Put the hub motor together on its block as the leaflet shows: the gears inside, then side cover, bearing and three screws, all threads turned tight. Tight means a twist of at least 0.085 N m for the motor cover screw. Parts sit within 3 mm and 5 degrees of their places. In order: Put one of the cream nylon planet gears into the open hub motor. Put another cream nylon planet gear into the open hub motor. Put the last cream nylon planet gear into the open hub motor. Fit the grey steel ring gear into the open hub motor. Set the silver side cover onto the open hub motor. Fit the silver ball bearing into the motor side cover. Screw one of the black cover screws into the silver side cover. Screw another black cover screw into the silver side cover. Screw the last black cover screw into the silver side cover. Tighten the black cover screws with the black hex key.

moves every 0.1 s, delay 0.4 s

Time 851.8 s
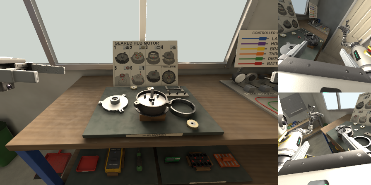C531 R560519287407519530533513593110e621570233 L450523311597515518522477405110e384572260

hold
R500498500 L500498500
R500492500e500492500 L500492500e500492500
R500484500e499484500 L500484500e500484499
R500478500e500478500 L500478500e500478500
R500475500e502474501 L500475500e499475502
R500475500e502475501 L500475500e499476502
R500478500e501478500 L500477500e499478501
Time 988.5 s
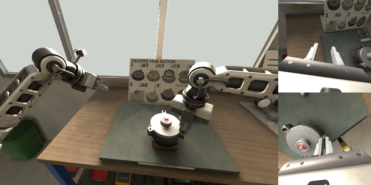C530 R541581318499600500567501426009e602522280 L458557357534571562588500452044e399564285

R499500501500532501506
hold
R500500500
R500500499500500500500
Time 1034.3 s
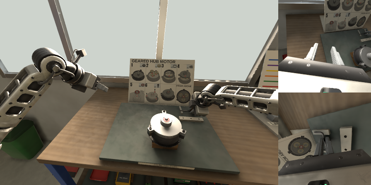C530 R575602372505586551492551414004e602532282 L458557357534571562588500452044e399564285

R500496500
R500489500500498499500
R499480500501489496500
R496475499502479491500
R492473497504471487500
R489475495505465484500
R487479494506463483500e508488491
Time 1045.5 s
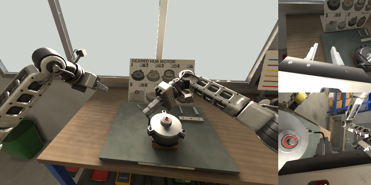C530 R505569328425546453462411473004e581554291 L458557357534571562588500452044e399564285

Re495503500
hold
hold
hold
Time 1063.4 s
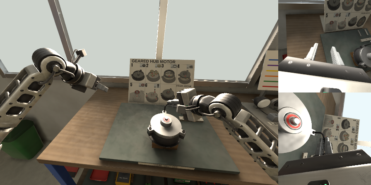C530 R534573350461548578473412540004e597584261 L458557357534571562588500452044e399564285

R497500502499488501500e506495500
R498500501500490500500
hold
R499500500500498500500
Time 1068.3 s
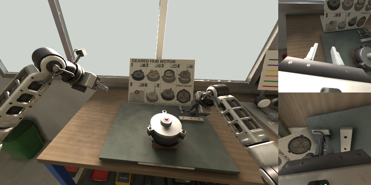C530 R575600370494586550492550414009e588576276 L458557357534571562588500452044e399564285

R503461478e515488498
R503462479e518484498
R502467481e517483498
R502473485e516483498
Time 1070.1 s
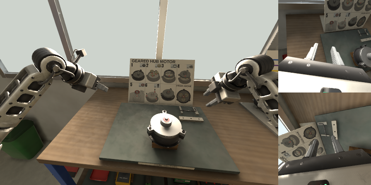C530 R577570353493586550492550414045e602566272 L458557357534571562588500452044e399564285

done
